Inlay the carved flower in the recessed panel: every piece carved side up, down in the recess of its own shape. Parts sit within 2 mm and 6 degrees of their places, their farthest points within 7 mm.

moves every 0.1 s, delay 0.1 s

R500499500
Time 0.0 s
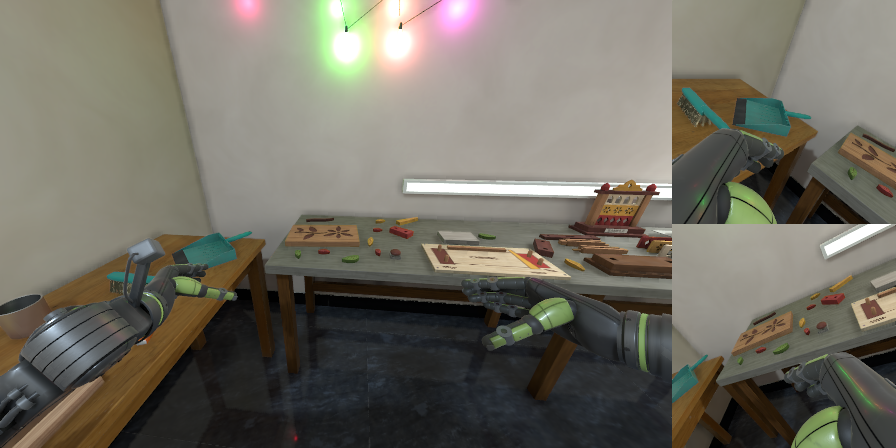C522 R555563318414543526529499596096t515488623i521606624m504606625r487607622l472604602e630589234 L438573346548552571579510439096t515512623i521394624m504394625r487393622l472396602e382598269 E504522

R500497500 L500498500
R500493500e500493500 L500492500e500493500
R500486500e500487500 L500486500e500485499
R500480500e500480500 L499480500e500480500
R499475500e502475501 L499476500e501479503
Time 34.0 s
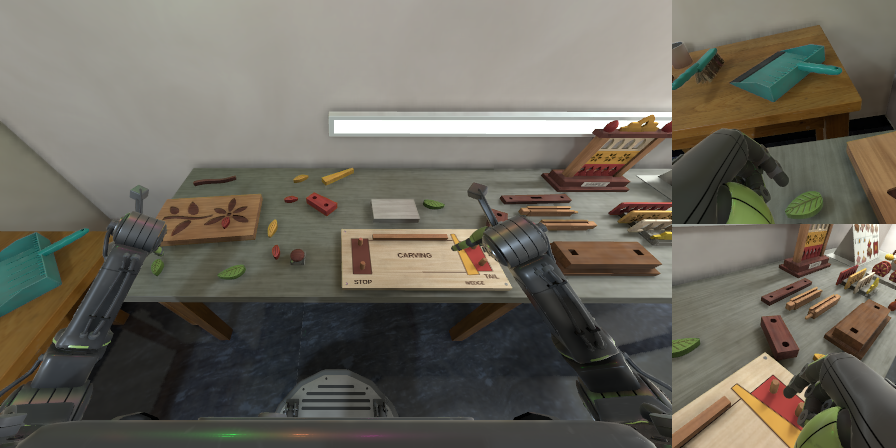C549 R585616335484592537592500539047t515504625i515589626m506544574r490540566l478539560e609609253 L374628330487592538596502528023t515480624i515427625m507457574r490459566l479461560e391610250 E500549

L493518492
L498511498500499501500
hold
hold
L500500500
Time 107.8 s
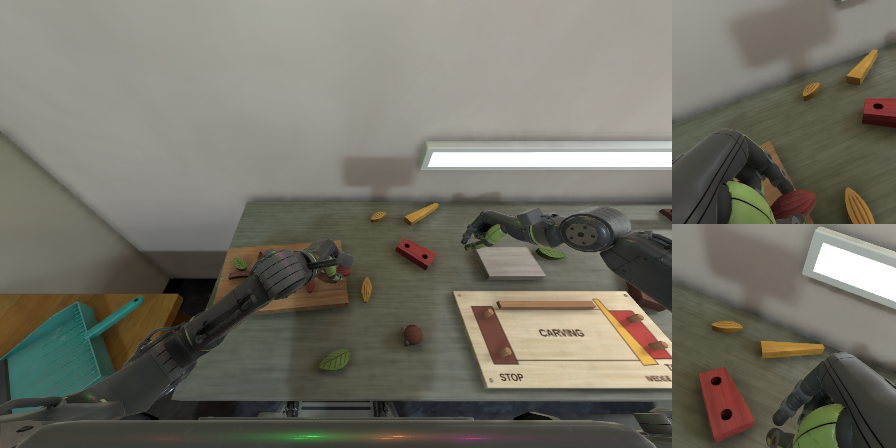C549 R584617335463593498496500600000t515538624i516556626m506543574r490540566l479539560e631570241 L502626321541591501500502400009t516471624i517439625m506455563r490457556l478458551e420621269 E500549

L488500511500482500500
L488499511500482500500
L488499511500482500500
L488499511500482500500
L488500510500482500500
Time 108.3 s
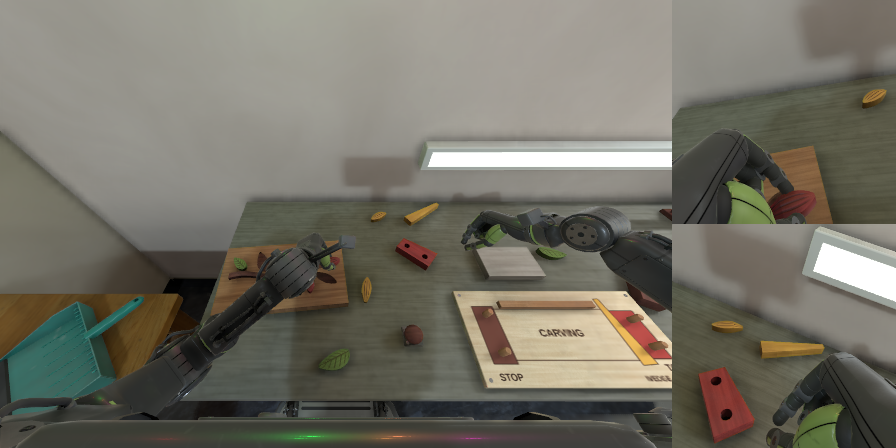C549 R584617335463593498496500600000t515538624i516556626m507543574r490540566l479539560e631570241 L495626328538591515534501406009t516471624i517439625m506455563r490457556l478458551e427624268 E500549

L489501510500483500500e511500503
L491506508500486500500
L493514506500490500500
L495518503500494501500
L497516501
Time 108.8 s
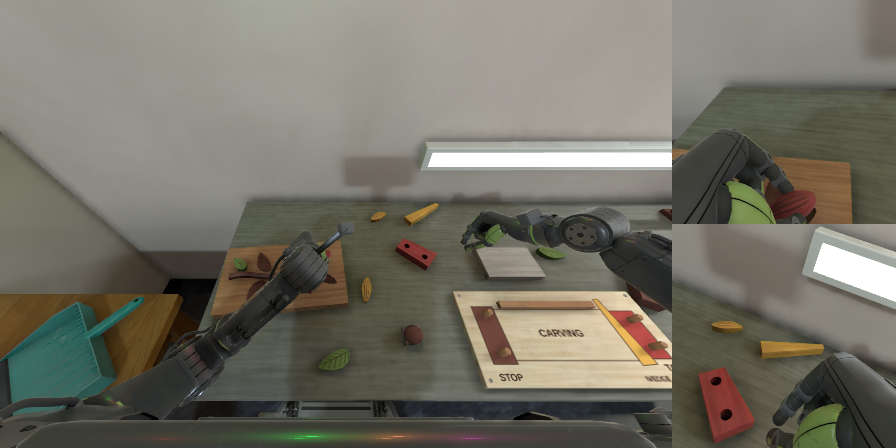C549 R584617335463593498496500600000t515538624i516556626m506543574r490540566l479539560e631571241 L490630333532591525559501419009t516471624i517439625m506455563r490457556l478458551e432625268 E500549

L499511500501499500500
hold
hold
hold
L499501500499501500500
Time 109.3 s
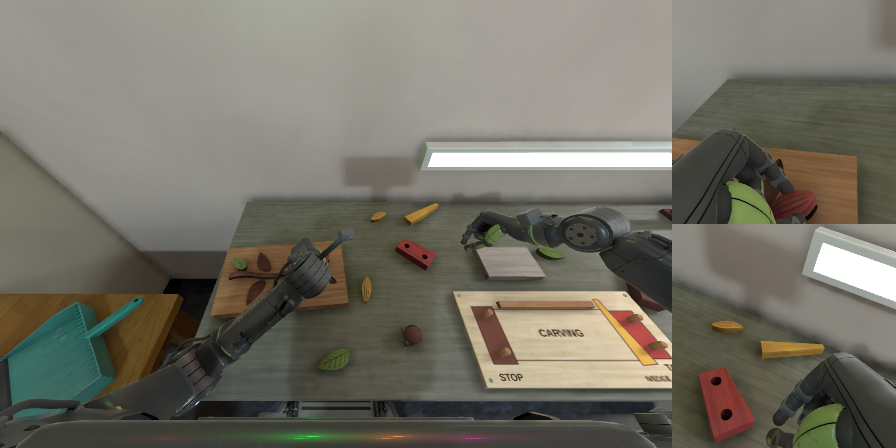C549 R584617335463593498496500600000t515538624i516556626m506543574r490540566l479539560e631571241 L490635334531591526561502421009t516471624i517439625m506455563r490457556l478458551e431626265 E500549

L499503500499502501500t503482495i501515495
L499503500
L499502500500501500500
L499501499
hold
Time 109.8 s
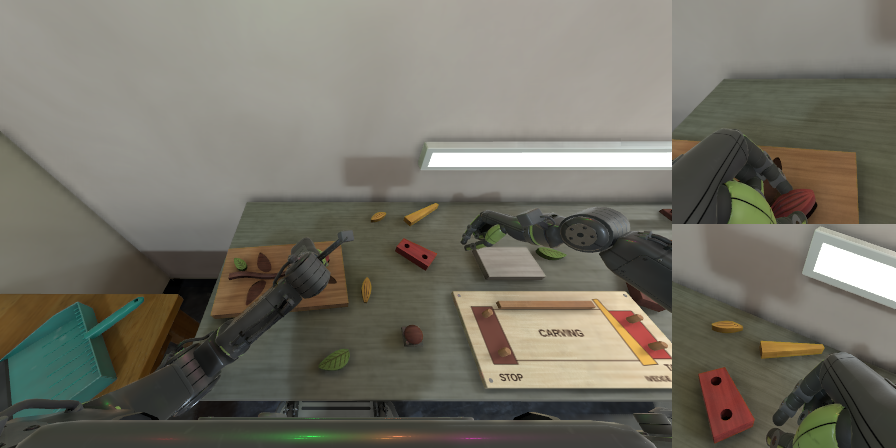C549 R584617335463593498496500600000t515538624i516556626m506543574r490540566l479539560e631571241 L490636334531592524559502420008t517470624i515438625m506455563r490457556l478458551e431626265 E500549

hold
hold
L500500500501505502500t501484495
L500502499502509503500
L499503499502507502500
L499503499
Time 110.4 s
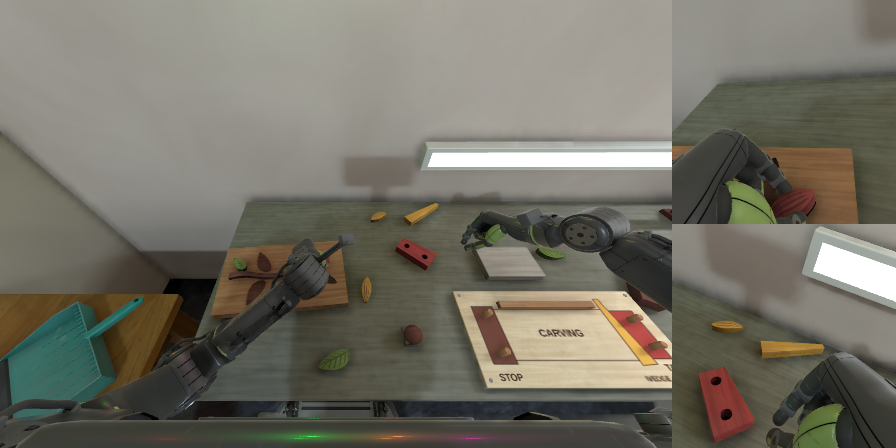C549 R584617335463593498496500600000t515538624i516556626m506543574r490540566l479539560e631571241 L490637334530592524553504416008t517470624i515438625m506455563r490457556l478458551e428625265 E500549

L499504499
L499504499e498500501
Le498499502
L499502500t500484495i503517494
hold
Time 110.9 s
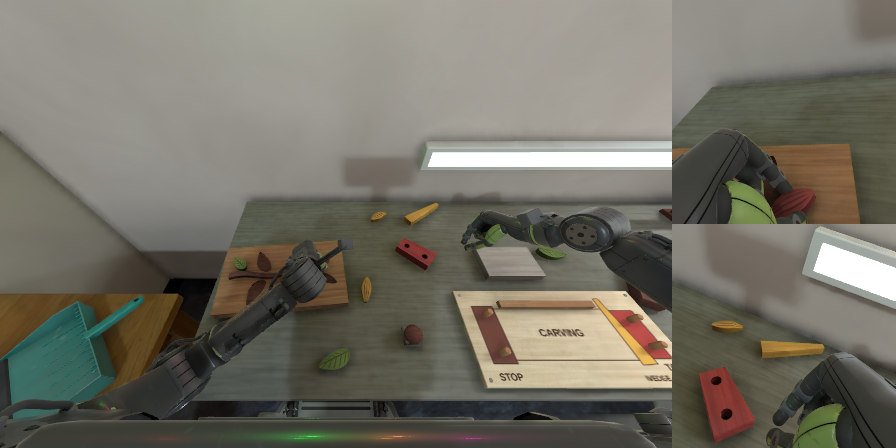C549 R584617335462593498496500600000t515538624i516556626m506543574r490540566l479539560e631570241 L490638334530592524551505414008t518470624i515438625m506455563r490457556l478458551e426625265 E500549

hold
L499501500t499492498i501509498
L500499500t499500500i499500500
L500497500t500502500i500498500
L499495499t500504500i500497500
L499491499
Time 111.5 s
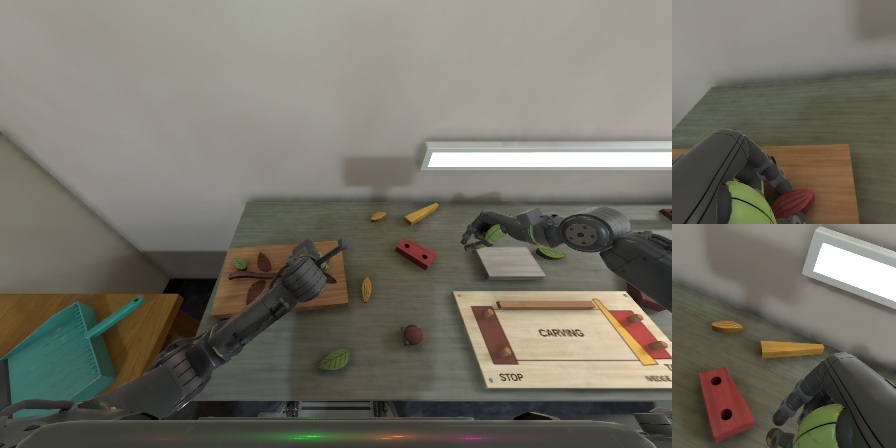C549 R584617335463593498496500600000t515538624i516556626m506543574r490540566l479539560e631571241 L490638334530592524551505414011t517471624i515436626m506455563r490457556l478458551e427625265 E500549

L499488499t500501500
L499491499t499500500i500499500m500499503r500502504l500501504
Lm500501504l500501503
Lt499500500m500501508r500502507l501502506
Lt499500500r500500504l500501503
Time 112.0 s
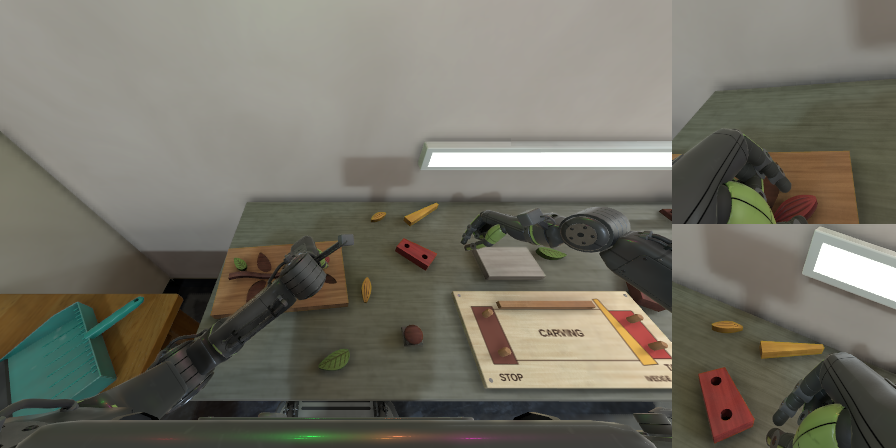C549 R584617335463593498496500600000t515538624i516556626m506543574r490540566l479539560e631571241 L490634334530592524552505414014t516474624i515433626m506455565r490458559l478459553e427625266 E500549

Lt499495500i500507500m500500507r500501506l501501505
L500499500502499501500m500500504
L500499499503498501500t499495500i500507499
L499500498503498501500t500496500i501507499
L499500498504498501500t500496500i501506500
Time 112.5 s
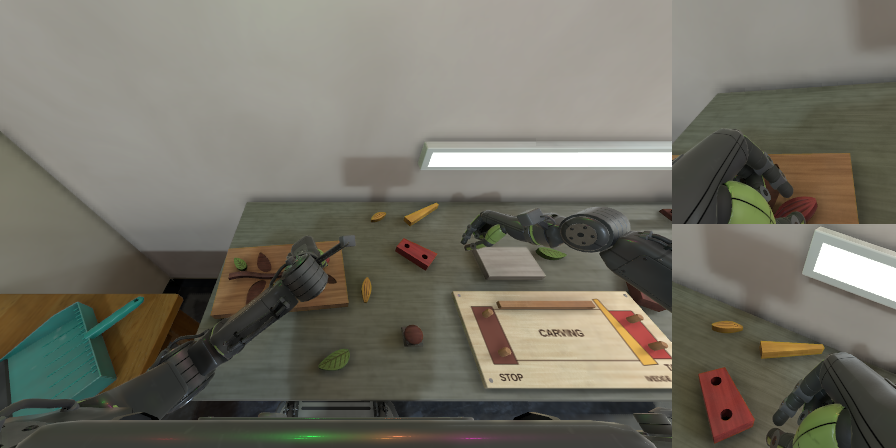C549 R584617335463593498496500600000t515538624i516556626m506543574r490540566l479539560e631570241 L490634334529592526553508415006t515469624i515440626m506457574r490460566l479461560e428625266 E500549

L499500499504498501500t500496500
L499500499504498501500t500496500i501505500
L500500499504498501500t500496500
L500501499503498501500t500495500i500504499
L499502499502499501500t500495500
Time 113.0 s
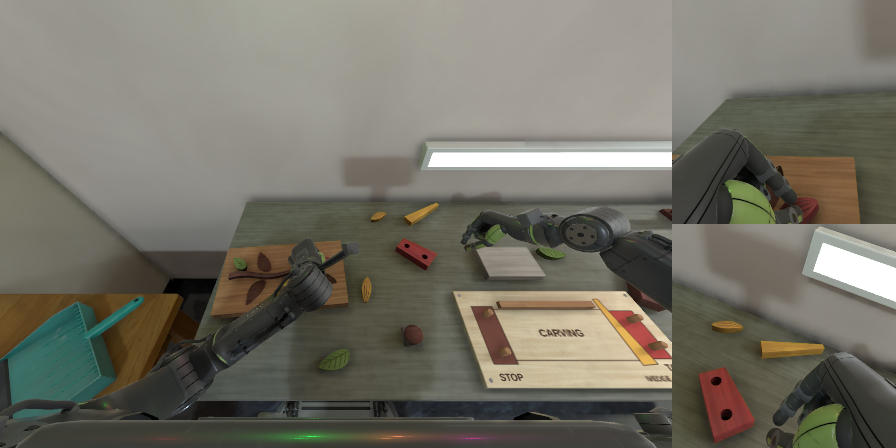C549 R584617335463593498496500600000t515538624i516556626m506543574r490540566l479539560e631571241 L490634334526590534556515418000t515463624i517448626m506457574r490460566l479461560e428626264 E500549

L499503499t500495500i500501500
L498507499t500496499i501504499m500500499r500500499l500500499
L498512498t501491496i502512496m500500497r500500497l500500498
L498517499t501485494i503518493l501500497
L497521500t500484494i503520492m500500497r500500497e495501496
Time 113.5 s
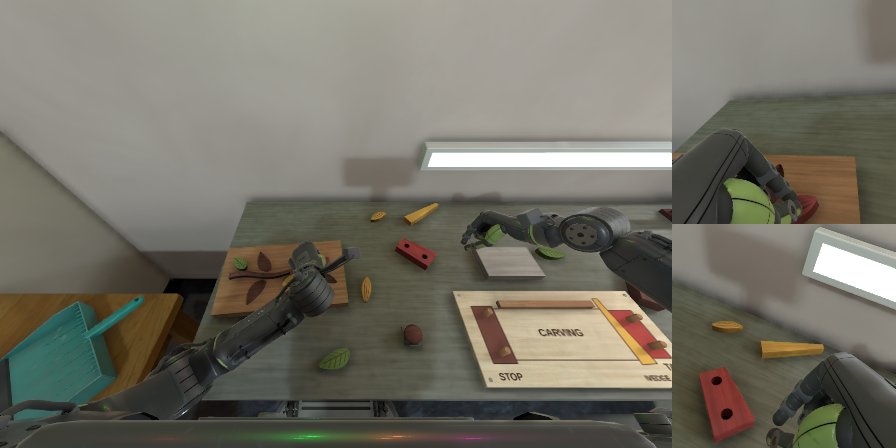C549 R584617336463593498496500600000t515538624i516556626m507543574r490540566l479539560e631571242 L490636334525589537556517419000t517458624i517447626m506457573r490460565l479461559e428626263 E500549

L497521501t499486494i503519492m500500497r500500497l501499497
L497518503m500500497r500500497
L498508505i502521491m500500497r500500497l500500498
L498497504t498487495m500500497r500500497l500500498
L493488500m500500497l500500498
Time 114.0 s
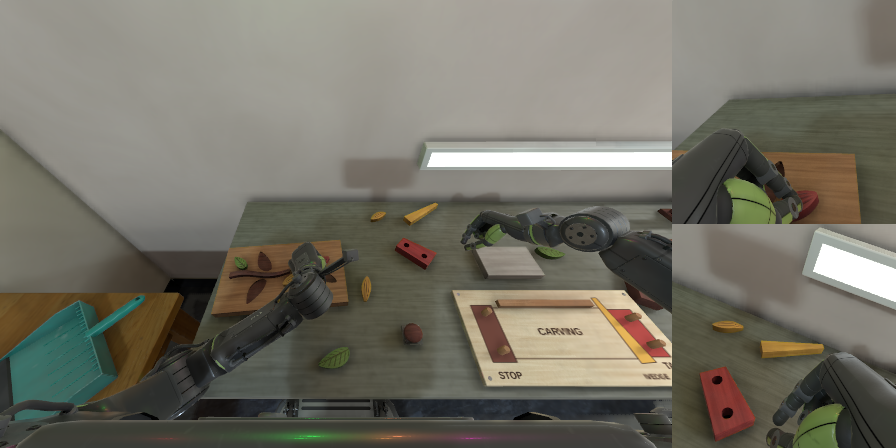C549 R584617336463593498496500600000t515538624i516556626m506543574r490540566l479539560e631571242 L490636334526589537556517419000t519456623i517447626m506456568r490460560l479460555e427626264 E500549

L489481496m500500497r500499498l500499498
L491486495m500500497r500499498
Lm500499498l500499499
Lr500499499l500499499
L500499499m500499499l500499499
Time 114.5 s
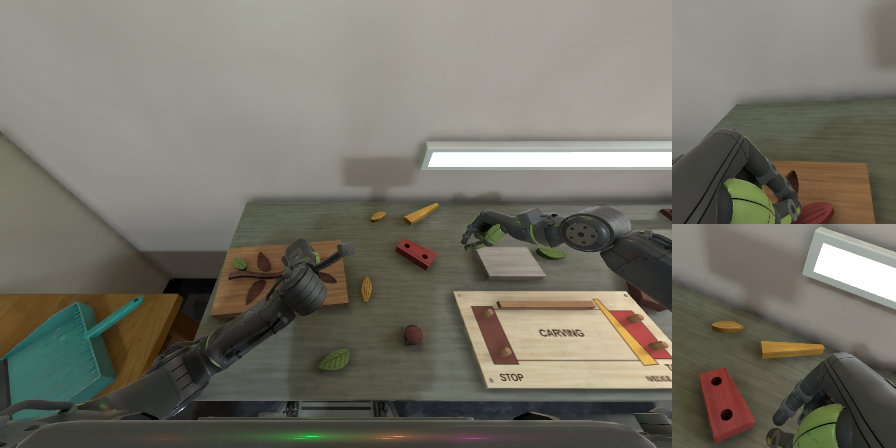C549 R584617335463593498496500600000t515538624i516556626m506543574r490540566l479539560e631570241 L486631332525590536556517419000t517457624i518448626m506456564r490459557l478459552e426625264 E500549

L500498499r499499499
L499491500t499493497i501511496m500499498r499499498l500499498e501497507
L499483500t498499499i500505498m500500499r500499499l500500499
L499478499m500500502r500499501l501501502
L499476499t499498499i501504499m500501504r500500503l501501503
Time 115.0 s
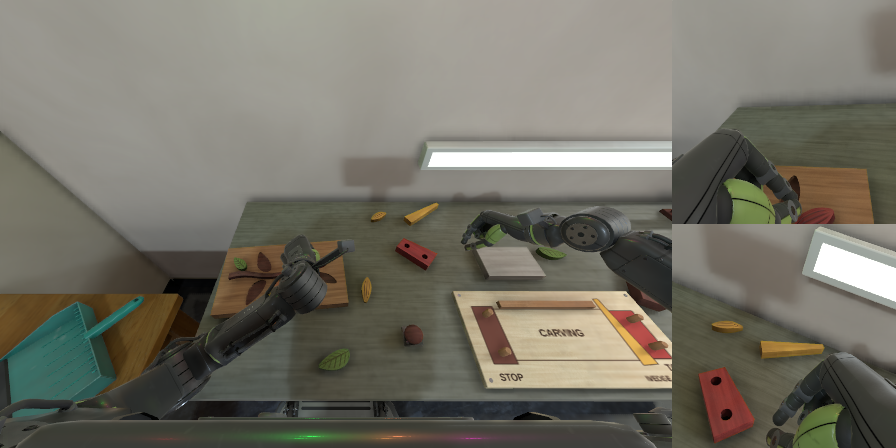C549 R584617335463593498496500600000t515538624i516556626m507543574r490540566l479539560e631570241 L487627332525590536556517419000t517459624i517448626m506455562r490458555l478458550e427625266 E500549

L499484500m500501504r500501503l501501503
Lt499498499m500501503r500501503l500501502
Lm500500502l500501502
hold
Lm500500501
hold
